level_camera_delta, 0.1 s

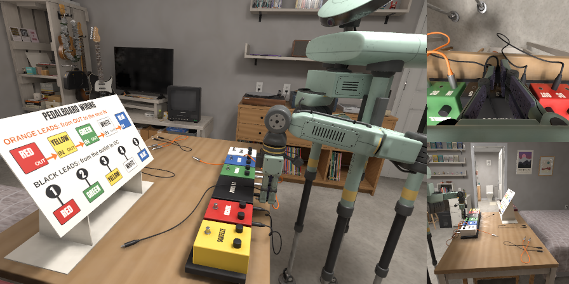R 184 391 633, 0 100 1, -18 1 -98, 9. Base. Camera 1216, 2 33 94, 100 -5 0

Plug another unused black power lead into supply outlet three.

R495500501500500500491 B500500500
